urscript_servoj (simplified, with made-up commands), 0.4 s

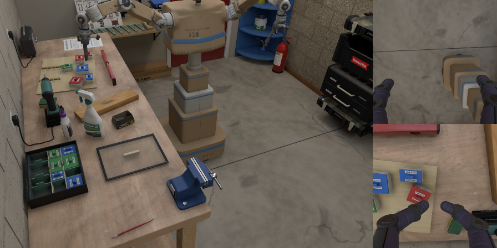R joints -8 129 -51 53 -56 60 66, 129 -786 1102, -1 -12 -99, 100 -9 0, 17, tips 0 -17 146, 0 16 147. L joints 142 20 -145 68 -83 54 -153, 440 357 1148, 0 0 -100, 0 -100 0, 126, tips 0 75 146, 0 -74 147. Torso joints 501. Base. Camera 1904 -918 1965, -71 32 -63, 40 92 2
right: servoj([-0.1374, 2.2516, -0.8828, 0.9259, -0.9786, 1.0454, 1.1439])
right: rq_move(220)
right: set_thumb([0.000, -0.017, 0.146])
right: set_index([0.000, 0.016, 0.147])
left: servoj([2.4747, 0.3496, -2.5345, 1.1791, -1.4573, 0.9489, -2.6755])
left: rq_move(0)
left: set_thumb([0.000, 0.075, 0.146])
left: set_index([0.000, -0.074, 0.147])
set_torso([0.501])
set_base([0.000, 0.000, 0.0000])

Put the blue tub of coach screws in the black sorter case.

right: servoj([-0.0757, 2.2441, -0.9056, 0.9619, -0.9919, 0.9963, 1.1278])
right: rq_move(184)
right: set_thumb([0.000, -0.026, 0.146])
right: set_index([0.000, 0.026, 0.147])
